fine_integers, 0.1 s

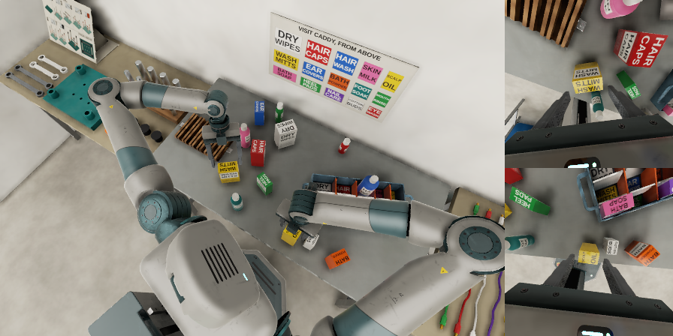R 340 -8 964, 0 0 -100, 21 -98 0, 70. L 348 350 947, -21 -27 -94, 80 -60 0, 94. Base. Camera 116 -85 1890, 27 33 -90, 73 -68 -3
34036,-794,96365,31234,3359,-63,6997,34836,35012,94671,26412,13170,-4671,9355,0,0,0

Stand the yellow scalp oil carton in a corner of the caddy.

34040,-869,95650,31222,3427,-71,6997,34855,35018,94668,26410,13167,-4667,9355,1,2,3
